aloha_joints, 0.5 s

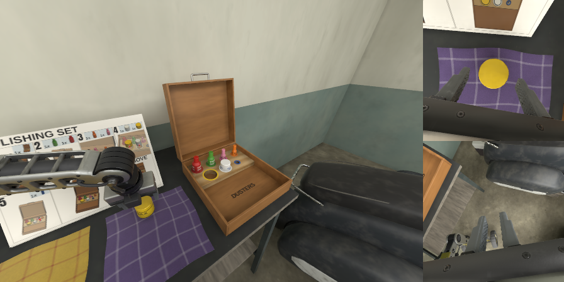R joints 120 87 -84 128 -79 101 43, 338 -340 268, 35 1 -94, 0 -100 -1, 22. L joints 80 76 -90 137 -118 88 99, 351 308 70, 27 20 -94, 61 -80 0, 78. Torso joints 355. Base. Head 15 30. Camera 127 23 453, 84 22 -50, 25 -97 0
[1.402, 1.333, -1.575, 2.388, -2.061, 1.536, 1.733, 0.71, 2.095, 1.512, -1.469, 2.238, -1.384, 1.769, 0.745, 0.20, 0.355, 0.000, 0.000, 0.000, 0.254, 0.528]

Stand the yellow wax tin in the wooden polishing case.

[1.339, 1.325, -1.610, 2.338, -2.141, 1.465, 1.725, 0.71, 2.095, 1.513, -1.469, 2.238, -1.384, 1.769, 0.745, 0.20, 0.355, 0.000, 0.000, 0.000, 0.254, 0.528]
